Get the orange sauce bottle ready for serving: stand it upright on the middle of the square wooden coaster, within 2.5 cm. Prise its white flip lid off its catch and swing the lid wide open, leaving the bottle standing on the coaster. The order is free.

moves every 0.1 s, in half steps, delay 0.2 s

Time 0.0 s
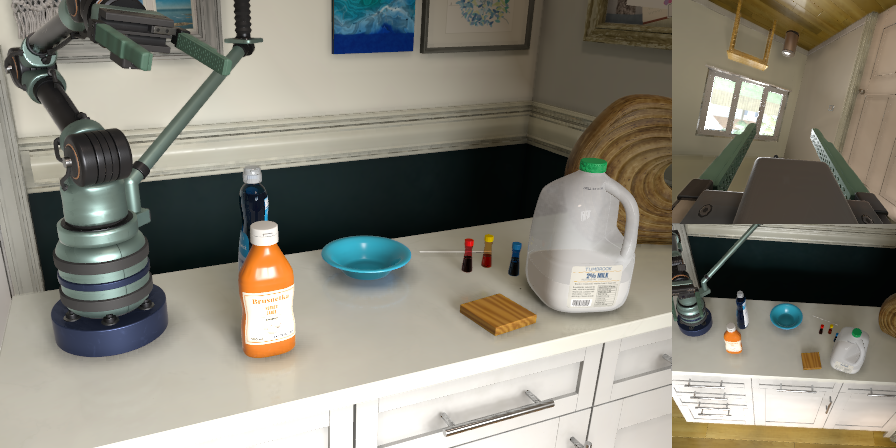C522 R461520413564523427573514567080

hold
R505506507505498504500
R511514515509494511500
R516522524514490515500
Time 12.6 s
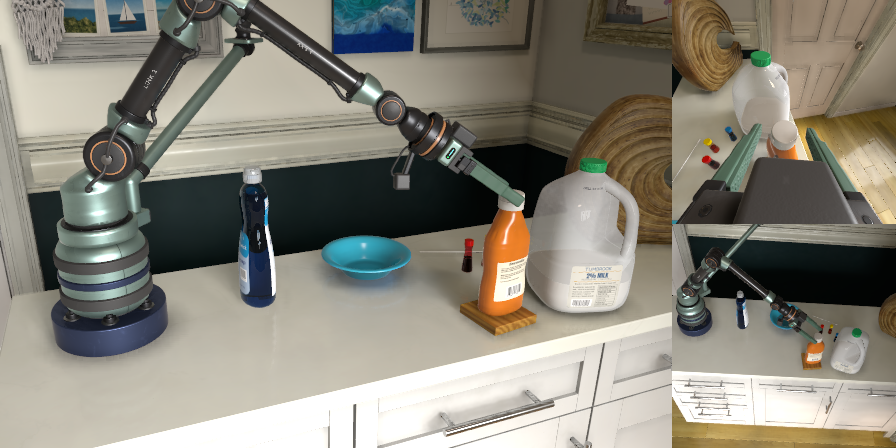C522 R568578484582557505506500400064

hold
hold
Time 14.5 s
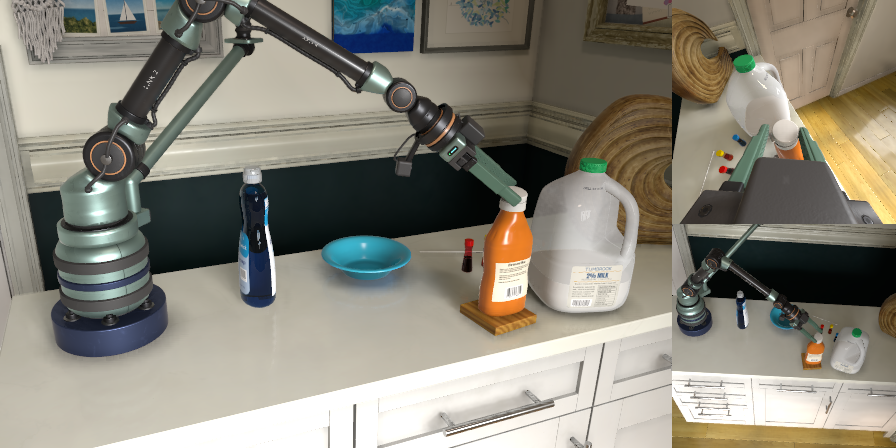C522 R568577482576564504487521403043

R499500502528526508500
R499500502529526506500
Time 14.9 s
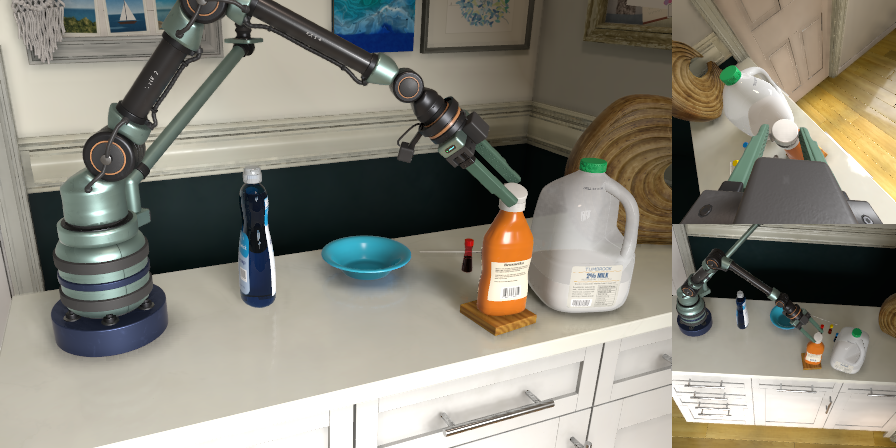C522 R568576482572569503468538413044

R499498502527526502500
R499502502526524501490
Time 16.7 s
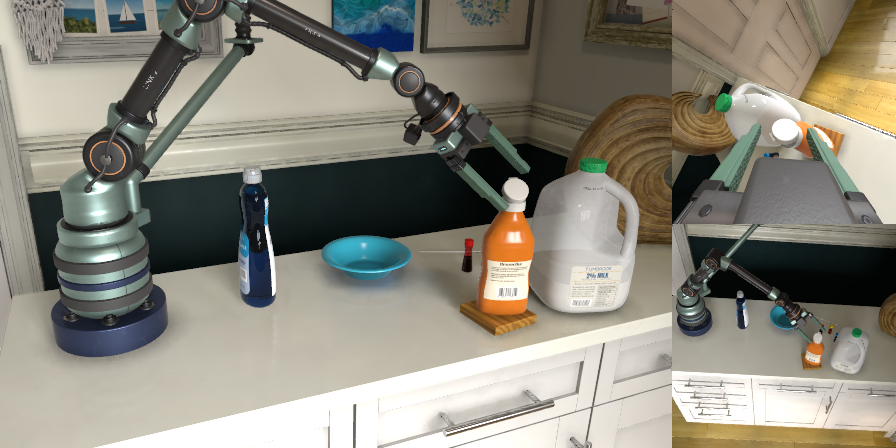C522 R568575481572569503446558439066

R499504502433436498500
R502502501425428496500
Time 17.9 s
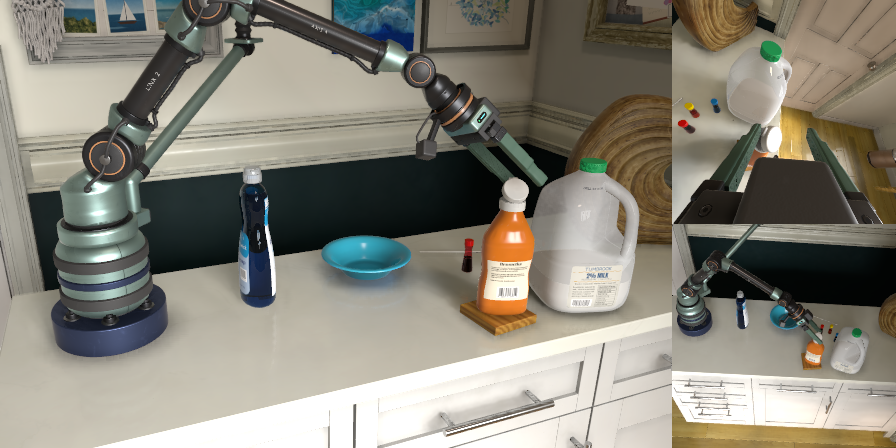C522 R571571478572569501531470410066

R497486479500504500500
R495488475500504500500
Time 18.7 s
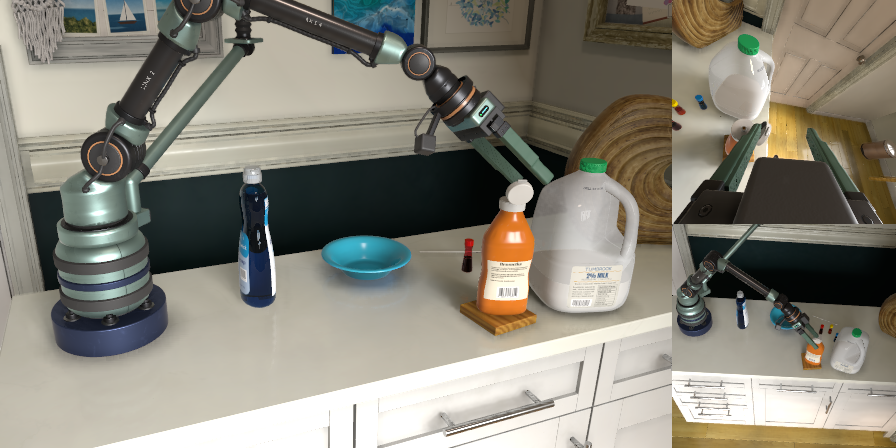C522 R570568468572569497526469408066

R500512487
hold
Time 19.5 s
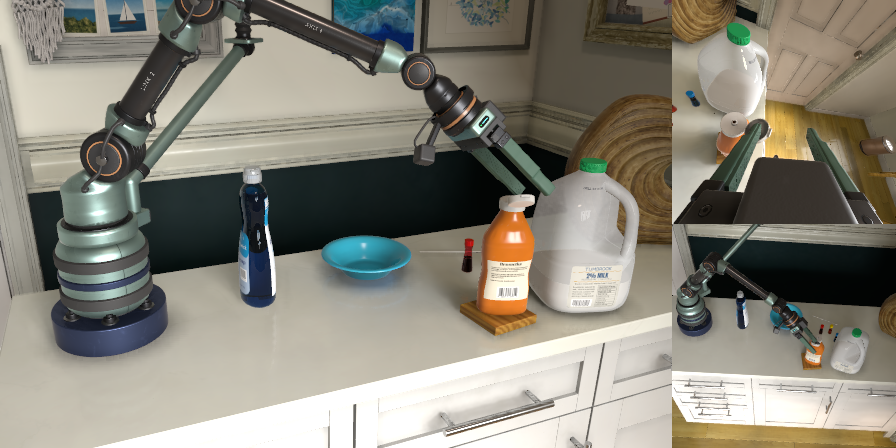C522 R570570464572569496524469408066

R466444503
R455446503
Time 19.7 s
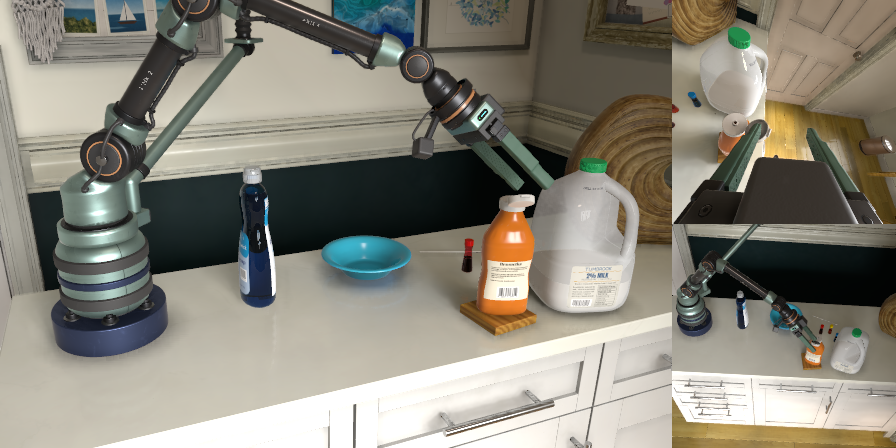C522 R568565464572569496524469408066

R458458503
R470476501
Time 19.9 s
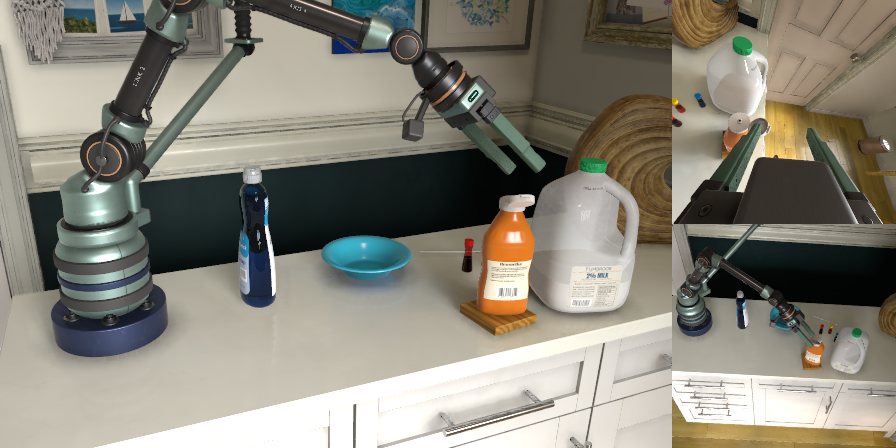C522 R564560465572569496524469408066

R484488500
R494496500
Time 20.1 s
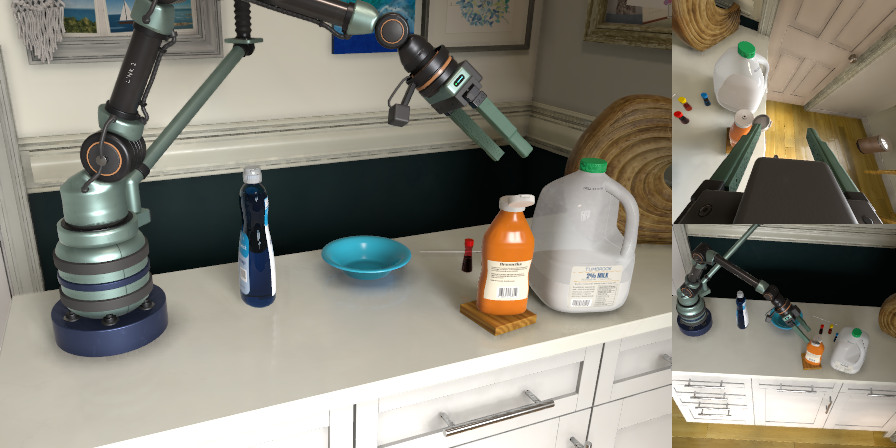C522 R559556465572569496524469408066

hold
hold
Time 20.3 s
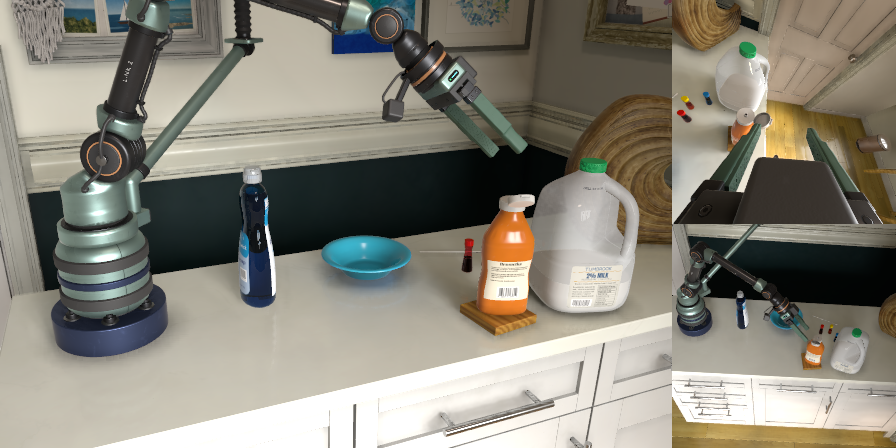C522 R559556465572569496524469408066

hold
hold
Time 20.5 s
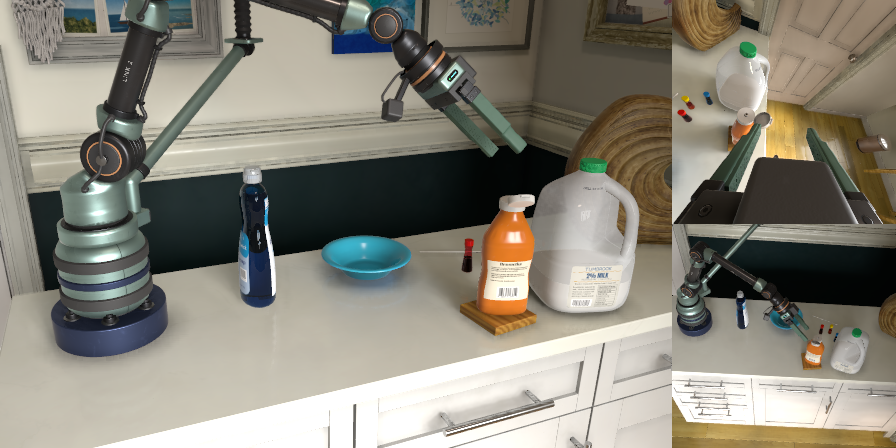C522 R559556465572569496524469408066

hold
hold
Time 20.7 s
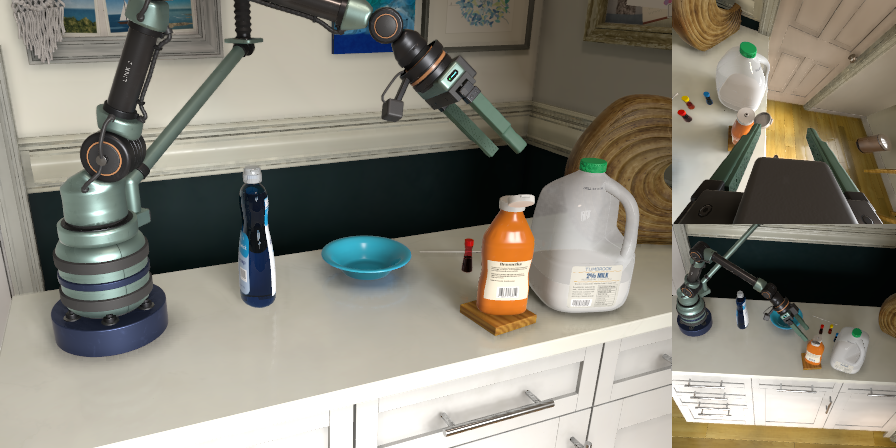C522 R559556465572569496524469408066

hold
hold
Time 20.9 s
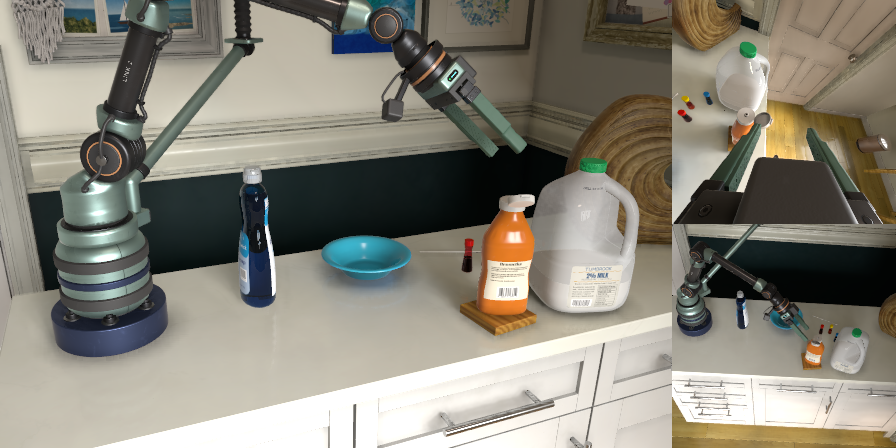C522 R559556465572569496524469408066

hold
hold
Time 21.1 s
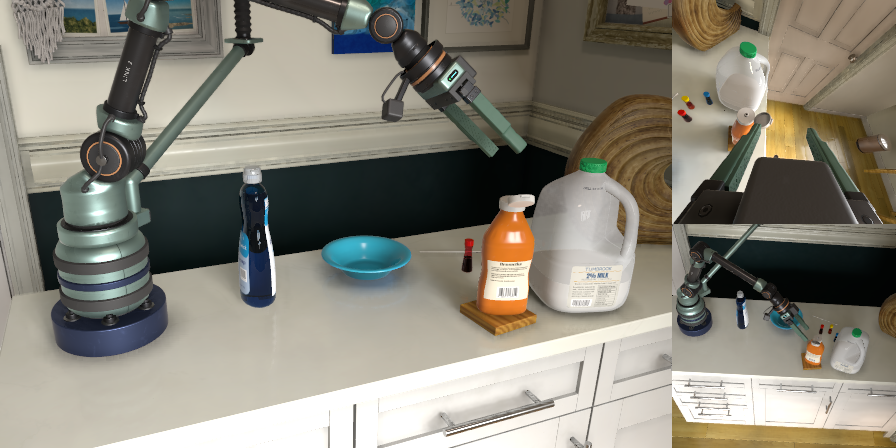C522 R559556465572569496524469408066

done
